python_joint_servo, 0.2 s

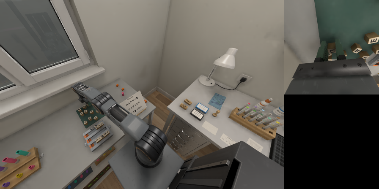R joints -9 78 32 0 70 85, 693 103 45, 0 0 -100, -97 -24 0, 23. Torso joints 477. Base. Camera -3 113 742, 48 -45 -75, -69 -73 0
arm.servo_j([-0.161, 1.354, 0.564, 0.003, 1.226, 1.487])
arm.gripper.move(0.023)
torso.move(0.477)
base.move(0.000, 0.000, 0.000)

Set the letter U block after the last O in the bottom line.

arm.servo_j([-0.163, 1.284, 0.635, 0.003, 1.224, 1.463])
arm.gripper.move(0.019)
